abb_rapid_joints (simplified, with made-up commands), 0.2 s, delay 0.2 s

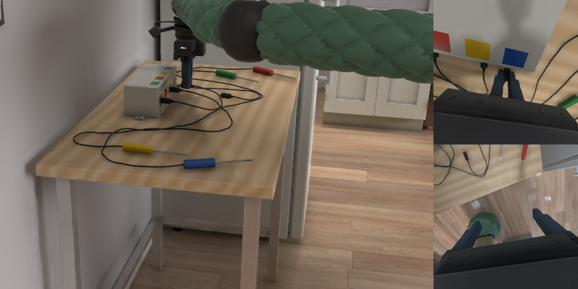R joints 136 81 -119 120 -76 101 -142, 580 -503 286, 0 0 -100, 0 -100 0, 110. L joints 87 -11 -94 51 90 -85 69, 871 -325 44, 1 0 -100, 12 -99 0, 11. Torso joints 495. Camera 306 1262 562, 27 -89 -38, -95 -30 2
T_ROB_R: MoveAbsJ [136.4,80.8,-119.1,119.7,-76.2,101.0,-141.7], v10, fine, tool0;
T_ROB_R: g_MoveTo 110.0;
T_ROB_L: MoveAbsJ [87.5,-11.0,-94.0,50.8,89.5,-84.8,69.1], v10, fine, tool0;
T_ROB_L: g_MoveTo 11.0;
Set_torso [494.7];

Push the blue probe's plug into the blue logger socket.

T_ROB_R: MoveAbsJ [136.3,80.8,-119.1,119.6,-76.2,101.0,-141.8], v10, fine, tool0;
T_ROB_L: MoveAbsJ [87.5,-11.2,-94.0,50.3,89.5,-84.9,68.7], v10, fine, tool0;
T_ROB_L: g_MoveTo 0.0;
